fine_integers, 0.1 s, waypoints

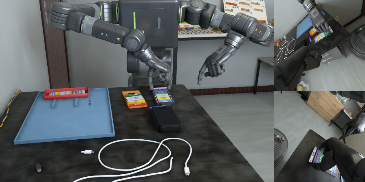R 405 56 773, 0 0 -100, -12 99 0, 36, tips 15 12 124, 15 81 125, 6 44 74, -10 40 66, -21 39 59. L 464 265 822, -3 11 -99, -29 95 11, 0, tips 33 -77 94, 28 -109 121, 6 -41 64, -10 -37 59, -22 -37 55. Base. Camera 1502 31 1161, -94 -6 -35, -6 100 -1
40521,5615,77347,-1884,31321,-16,3579,1491,1152,12439,1475,8095,12526,623,4367,7440,-977,4033,6577,-2110,3950,5901,46385,26493,82215,4655,-30919,-1786,0,3318,-7738,9447,2838,-10941,12135,563,-4053,6423,-976,-3716,5893,-2207,-3746,5465,0,0,0

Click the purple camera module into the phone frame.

40555,5419,77554,-1936,31311,-3,3159,1540,1599,12439,1525,7595,12526,625,4349,7397,-981,4005,6609,-2151,3958,5863,46474,26509,82175,4657,-30919,-1787,0,3327,-7762,9438,2832,-10946,12131,567,-4030,6471,-970,-3722,5947,-2164,-3750,5464,20,-49,1
